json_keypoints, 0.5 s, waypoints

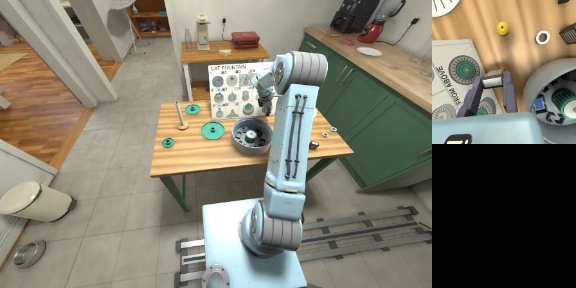R 609 -200 956, -6 -43 -90, -99 14 0, 35. Base. Camera 14 175 1490, 60 -7 -80, -12 -99 0
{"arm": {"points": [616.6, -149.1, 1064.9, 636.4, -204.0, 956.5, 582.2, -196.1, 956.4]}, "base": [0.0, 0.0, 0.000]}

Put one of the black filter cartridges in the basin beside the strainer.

{"arm": {"points": [523.3, -102.3, 1111.5, 525.4, -158.6, 1003.2, 483.1, -141.7, 1003.2]}, "base": [0.0, -0.6, 0.000]}
